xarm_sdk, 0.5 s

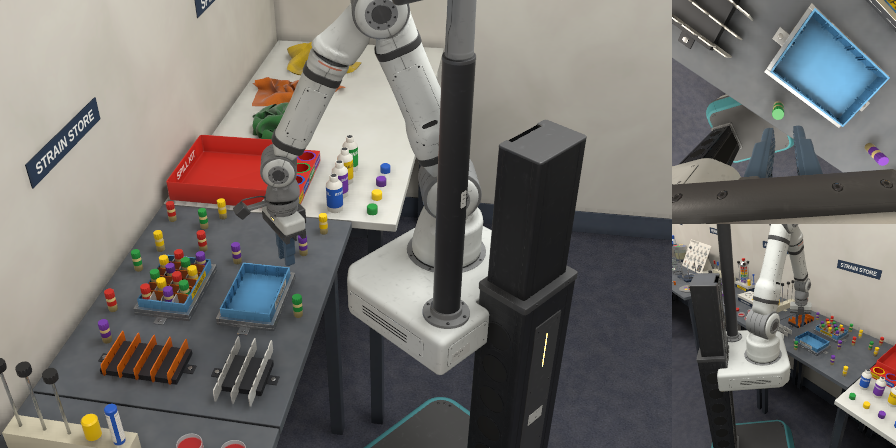R 278 258 163, 1 0 -100, 98 -20 1, 20. Base. Camera -846 1051 1190, 63 -52 -57, -66 -75 -4
arm.set_servo_cartesian([278.0, 258.2, 163.4, 179.5, -0.2, 78.4])
arm.set_gripper_position(151)
base.move(0.0, 0.0, 0.0)

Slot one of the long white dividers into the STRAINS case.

arm.set_servo_cartesian([204.9, 290.8, 146.0, 179.9, -0.3, 88.7])
